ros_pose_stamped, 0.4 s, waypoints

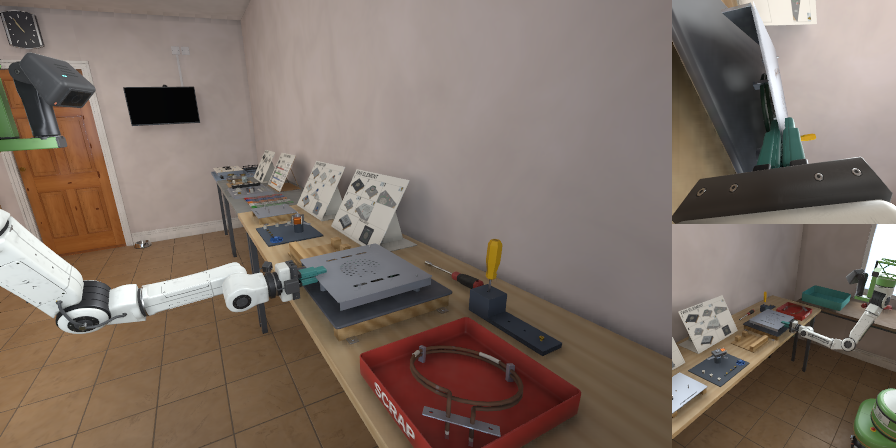R 982 100 84, 100 -2 1, -1 0 100, 6. Base. Camera 687 -688 479, 39 88 -29, 91 -42 -5
pose: {position: {x: 0.9818, y: 0.1004, z: 0.0842}, orientation: {x: 0.502, y: 0.493, z: 0.498, w: 0.507}}
gripper: {position: 0.0062}
base: {forward: 0.0000, left: 0.0000, turn_left: 0.000}

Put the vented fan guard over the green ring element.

pose: {position: {x: 0.9821, y: 0.1007, z: 0.0845}, orientation: {x: 0.501, y: 0.494, z: 0.499, w: 0.507}}
gripper: {position: 0.0182}
base: {forward: 0.0000, left: -0.0002, turn_left: 0.000}
